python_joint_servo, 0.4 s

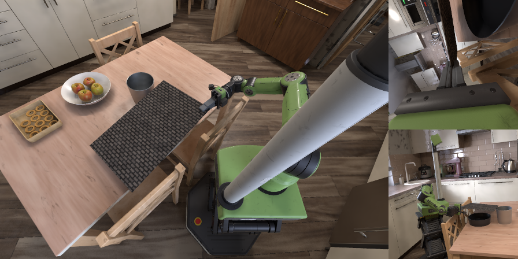R joints 24 88 52 87 -24 67 173, 320 233 910, -64 75 -16, 4 -18 -98, 6. Torso joints 211. Camera -185 323 1524, 54 -7 -84, 0 -100 8
arm.servo_j([0.424, 1.532, 0.901, 1.517, -0.416, 1.163, 3.024])
arm.gripper.move(0.006)
torso.move(0.211)

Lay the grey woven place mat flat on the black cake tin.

arm.servo_j([0.436, 1.627, 1.085, 1.098, -0.043, 1.559, 2.802])
arm.gripper.move(0.000)
torso.move(0.210)
